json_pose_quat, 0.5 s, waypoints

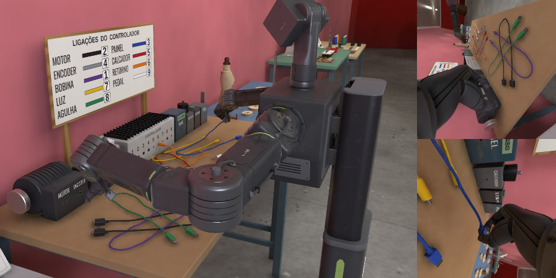R 507 -645 80, -15 -69 -71, 97 -24 2, 3, tips 13 28 104, 14 50 105, 5 38 52, -9 36 47, -18 35 43. L 450 369 168, 57 -5 -82, 8 100 0, 17, tips 13 -18 105, 13 -60 106, 6 -36 62, -8 -33 56, -18 -33 50. Base. Camera -175 1148 652, 37 -87 -33, -92 -40 2
{"right": {"position": [0.507, -0.645, 0.080], "rotation": [0.246, 0.729, 0.567, -0.295], "gripper": 0.003, "thumb": [0.013, 0.028, 0.104], "index": [0.014, 0.050, 0.105], "middle": [0.005, 0.038, 0.052], "ring": [-0.009, 0.036, 0.047], "little": [-0.018, 0.035, 0.043]}, "left": {"position": [0.450, 0.369, 0.168], "rotation": [0.301, 0.040, 0.953, -0.011], "gripper": 0.017, "thumb": [0.013, -0.018, 0.105], "index": [0.013, -0.060, 0.106], "middle": [0.006, -0.036, 0.062], "ring": [-0.008, -0.033, 0.056], "little": [-0.018, -0.033, 0.050]}, "base": [0.000, 0.000, 0.000]}

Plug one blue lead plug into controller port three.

{"right": {"position": [0.516, -0.530, 0.086], "rotation": [0.299, 0.597, 0.705, -0.238], "gripper": 0.000, "thumb": [0.016, 0.055, 0.091], "index": [0.018, 0.023, 0.091], "ring": [-0.009, 0.036, 0.046], "little": [-0.018, 0.035, 0.042]}, "left": {"position": [0.451, 0.369, 0.168], "gripper": 0.018, "middle": [0.006, -0.037, 0.061]}}
